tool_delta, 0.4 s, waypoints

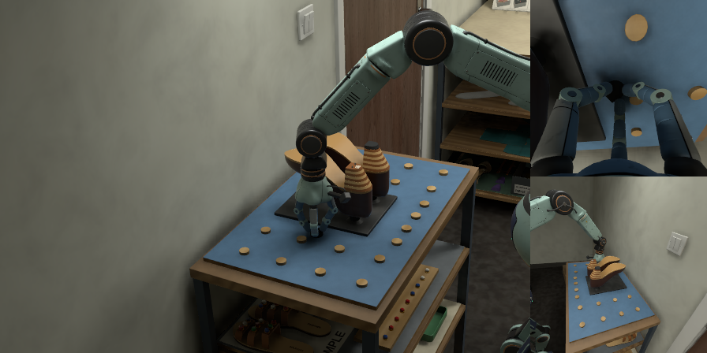R 55 963 1525, 0 100 0, -92 0 -39, 19, tips 0 -19 146, 12 8 145, -15 11 146. Base. Camera 1001, -3 47 88, 100 7 0

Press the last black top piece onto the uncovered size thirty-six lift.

R503521493500500500485t500502499i500500500m502497499 B500500500
